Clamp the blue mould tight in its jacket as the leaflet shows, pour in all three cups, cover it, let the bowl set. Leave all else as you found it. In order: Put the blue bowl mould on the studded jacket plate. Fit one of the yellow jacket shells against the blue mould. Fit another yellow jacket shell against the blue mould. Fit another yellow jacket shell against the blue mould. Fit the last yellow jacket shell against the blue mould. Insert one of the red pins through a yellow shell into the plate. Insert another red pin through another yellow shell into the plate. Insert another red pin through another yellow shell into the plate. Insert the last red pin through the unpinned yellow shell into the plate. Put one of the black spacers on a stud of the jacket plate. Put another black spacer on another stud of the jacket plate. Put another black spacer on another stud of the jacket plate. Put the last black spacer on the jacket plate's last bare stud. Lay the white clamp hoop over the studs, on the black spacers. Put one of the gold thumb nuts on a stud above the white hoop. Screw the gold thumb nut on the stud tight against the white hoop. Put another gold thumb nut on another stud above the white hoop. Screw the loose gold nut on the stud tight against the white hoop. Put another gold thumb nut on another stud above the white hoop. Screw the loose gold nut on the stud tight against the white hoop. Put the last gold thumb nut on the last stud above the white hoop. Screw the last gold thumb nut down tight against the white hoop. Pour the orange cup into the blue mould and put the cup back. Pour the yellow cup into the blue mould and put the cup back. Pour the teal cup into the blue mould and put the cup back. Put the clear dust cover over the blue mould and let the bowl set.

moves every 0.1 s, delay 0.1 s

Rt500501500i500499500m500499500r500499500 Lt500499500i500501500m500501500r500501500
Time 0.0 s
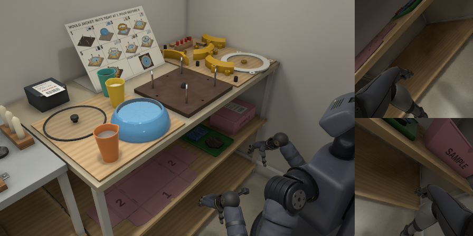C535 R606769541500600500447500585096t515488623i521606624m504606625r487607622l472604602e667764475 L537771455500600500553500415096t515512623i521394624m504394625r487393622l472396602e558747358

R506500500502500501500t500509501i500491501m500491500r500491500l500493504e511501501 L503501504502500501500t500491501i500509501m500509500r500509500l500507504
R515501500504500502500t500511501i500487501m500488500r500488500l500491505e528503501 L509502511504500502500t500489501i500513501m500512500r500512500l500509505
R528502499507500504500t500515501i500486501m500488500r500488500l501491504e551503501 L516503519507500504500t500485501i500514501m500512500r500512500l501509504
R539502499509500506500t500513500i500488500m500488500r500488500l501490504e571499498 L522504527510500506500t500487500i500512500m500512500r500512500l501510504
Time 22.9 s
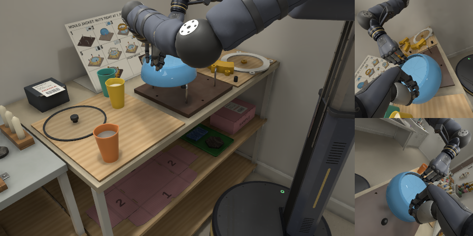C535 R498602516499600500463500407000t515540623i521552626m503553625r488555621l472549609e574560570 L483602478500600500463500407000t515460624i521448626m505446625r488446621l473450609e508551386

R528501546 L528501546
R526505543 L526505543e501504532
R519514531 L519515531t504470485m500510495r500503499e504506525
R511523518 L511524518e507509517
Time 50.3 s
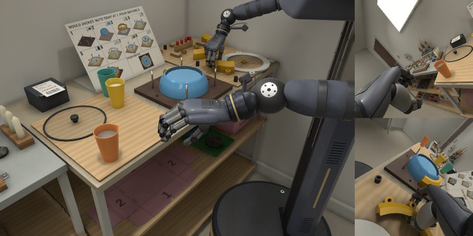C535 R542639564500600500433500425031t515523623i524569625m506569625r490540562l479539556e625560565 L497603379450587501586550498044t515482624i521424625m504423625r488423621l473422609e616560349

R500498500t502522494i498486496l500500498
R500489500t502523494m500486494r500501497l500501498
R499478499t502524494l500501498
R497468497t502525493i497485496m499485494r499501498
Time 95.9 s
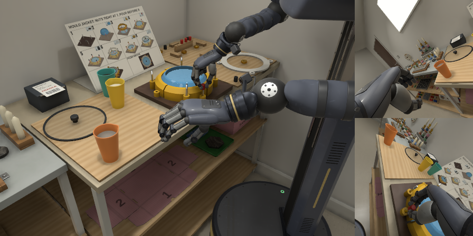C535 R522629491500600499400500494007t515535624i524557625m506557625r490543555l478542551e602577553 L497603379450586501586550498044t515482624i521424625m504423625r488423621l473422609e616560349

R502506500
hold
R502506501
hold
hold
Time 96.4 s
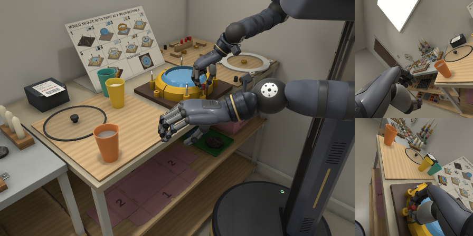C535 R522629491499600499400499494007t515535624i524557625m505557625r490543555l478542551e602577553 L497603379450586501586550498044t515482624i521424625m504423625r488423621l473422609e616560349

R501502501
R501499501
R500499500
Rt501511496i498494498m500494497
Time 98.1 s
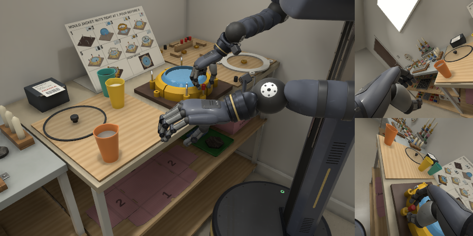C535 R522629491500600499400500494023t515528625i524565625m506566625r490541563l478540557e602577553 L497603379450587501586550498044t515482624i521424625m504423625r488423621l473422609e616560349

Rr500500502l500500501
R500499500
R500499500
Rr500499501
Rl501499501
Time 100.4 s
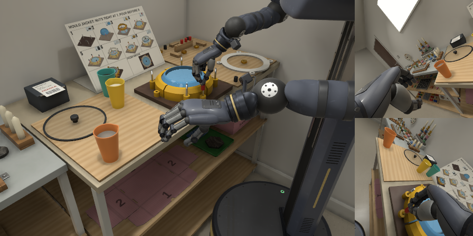C535 R521625491499600499400499494000t516545623i524552625m506551625r490540563l479539557e601577553 L497603379450586501586550498044t515482624i521424625m504423625r488423621l473422609e616560349

R502515503i498494498r500500497l500500498
R502519503r500500497l500500498
R502521503l500500498e500500500
R502522502r500501497l500501498
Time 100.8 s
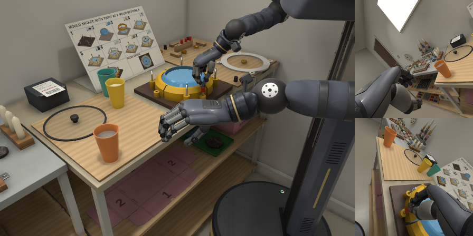C535 R522627491499600499400499494000t516546624i524553625m507551625r491540560l479539554e602577553 L497603379450586501586550498044t515482624i521424625m504423625r488423621l473422609e616560349

R501522502
R502523502l500501499
R502523502r499501499l500501499
hold
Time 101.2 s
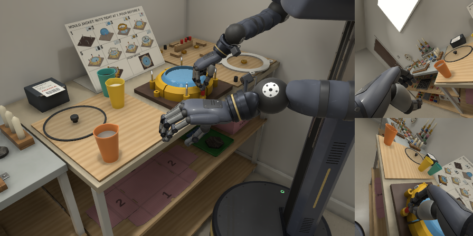C535 R522631491499600499400499494000t516546624i524553625m507551625r491541557l479540552e602577553 L497603379450586501586550498044t515482624i521424625m504423625r488423621l473422609e616560349

Rr499501499l500501499
Rr500502499
hold
hold
R501514502
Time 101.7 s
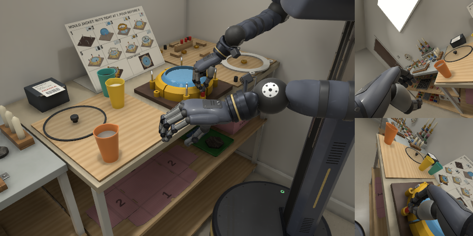C535 R522632491499600499400499494000t516545624i524553625m507551625r490543556l478542551e602577553 L497603379450586501586550498044t515482624i521424625m504423625r488423621l473422609e616560349

R501515502
R501517501
hold
hold
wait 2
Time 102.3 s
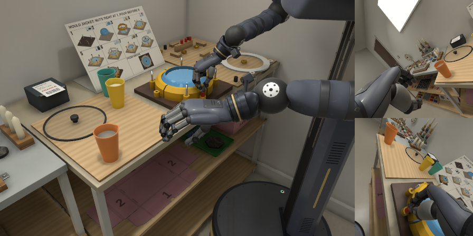C535 R522632491499600499400498494000t515545624i524553625m507551625r490543556l478542551e602577553 L497603379450586501586550498044t515482624i521424625m504423625r488423621l473422609e616560349

R501505502
R501491502
R500473501t500510496
R500461502
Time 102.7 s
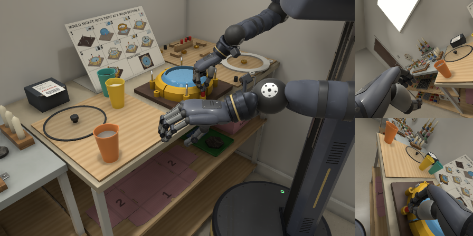C535 R522631492500600499400500494000t516545624i524553625m507551625r490543556l478542551e602577553 L497603379450587501587550498044t515482624i521424625m504423625r488423621l473422609e616560349

R499467516500503500500t500504498i499499499m499499499r500499502l500499501
R496479532500506500500t499491500i501508500m500509500r500499503l501498505e500484522
R493491546500509500500t499483500i502514500m501516500r500498508l500499505e505478528
R492499553500510500500t499482501i501513501m500515501r500499505l501498507e508475528
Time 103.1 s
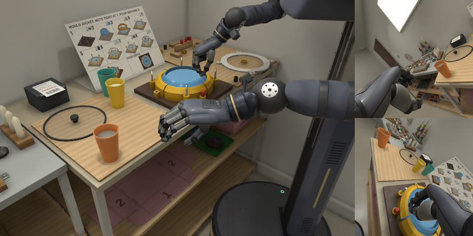C535 R521617499500600499400500498000t516544624i523554625m506552625r490542558l478541552e601573559 L497603379450586501586550498044t515482624i521424625m504423625r488423621l473422609e616560349

R493503554500510500500i499508500
R493503554500510500500m499503500r500500502
R493502554500511500500r500500502
R493502554501511500500r500500502
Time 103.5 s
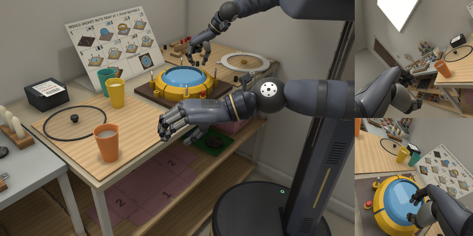C535 R518617522500600499401500514026t515527624i524567625m506567626r490541563l479539559e605562571 L497603379450587501586550498044t515482624i521424625m504423625r488423621l473422609e616560349

R492502554501510500500r500500502
R492503554500510500500
R493502554500510500500e501477514
R494502554500511500500e499479513
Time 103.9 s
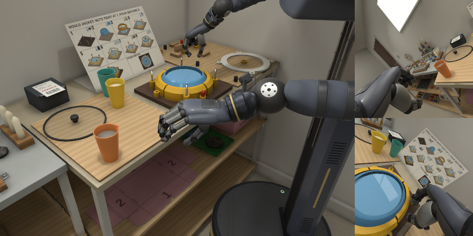C535 R515618546500600499404500529027t515526625i523567625m506567625r490541566l479539559e607552578 L497603379450587501586550498044t515482624i521424625m504423625r488423621l473422609e616560349

R493502554501511500500
R492502554501510500500
R492502554500510500500
R493503554500510500500
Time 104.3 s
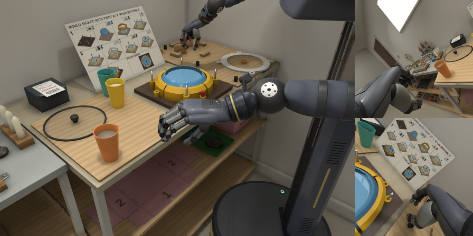C535 R512619570500600500410500544027t515526625i523567625m506567625r490541566l479539559e607544583 L497603379450586501586550498044t515482624i521424625m504423625r488423621l473422609e616560349

R493502554501510500500
R493501554501511500500
R493502553500511500500
R492503553500510500500
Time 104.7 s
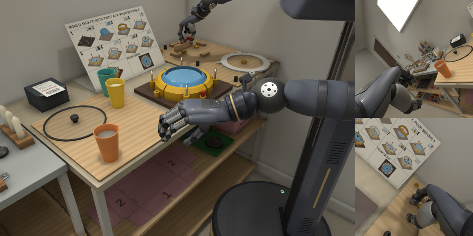C535 R509620591500600500417500556027t515526625i523567625m506567625r490541566l479539559e604542584 L497603379450587501586550498044t515482624i521424625m504423625r488423621l473422609e616560349

R493503554501510500500
R493502554501510500500
R493502552500510500500
R493501550500510501500
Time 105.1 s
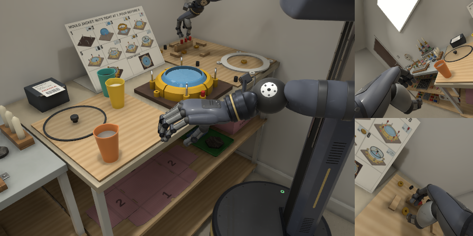C535 R506621618500600499428501569027t515526625i523567625m506567625r490541566l479539559e597545583 L497603379450587501586550498044t515482624i521424625m504423625r488423621l473422609e616560349

R494501541501508500500
R496501530501506500500
R498501515
R500500504501501500500
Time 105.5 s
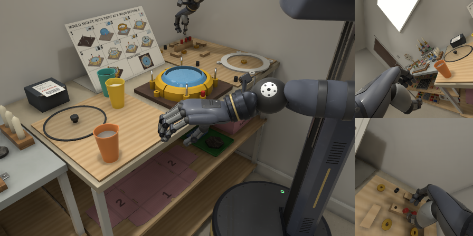C535 R503622636500600499437501578027t515526625i523567625m506567625r490541566l479539559e587548581 L497603379450587501586550498044t515482624i521424625m504423625r488423621l473422609e616560349

hold
R500500500
hold
hold
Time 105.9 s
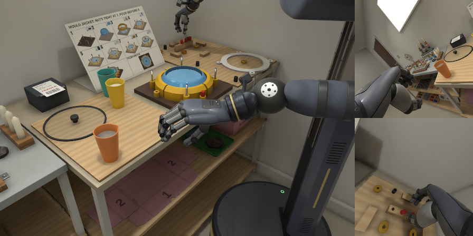C535 R503622637500600500438500578027t515526625i523567625m506567625r490541566l479539559e586548581 L497603379450586501586550498044t515482624i521424625m504423625r488423621l473422609e616560349

hold
hold
R501508499
R500516499
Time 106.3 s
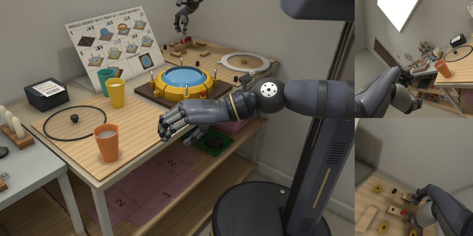C535 R503622637500600500438500578027t515526625i523567625m506567625r490541566l479539559e586548581 L497603379450587501586550498044t515482624i521424625m504423625r488423621l473422609e616560349

R500522500
R500523501t500505500i500497500m500496500
R500520500t500506500i500496500m500495500
R500514499m500495500
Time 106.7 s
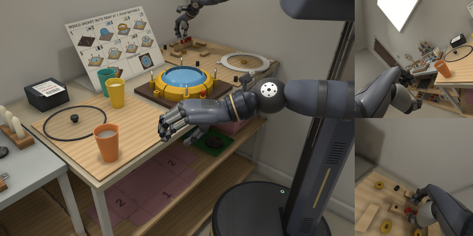C535 R503630637500600499438501578025t515527625i523567625m506567625r490541566l479539559e582552578 L497603379450587501586550498044t515482624i521424625m504423625r488423621l473422609e616560349

R500507500t500505500i500496500m500495500
Rt500505500i500496500m500495500
Rt500505500i500496500m500495500
Rt500500499i500496500m500495500
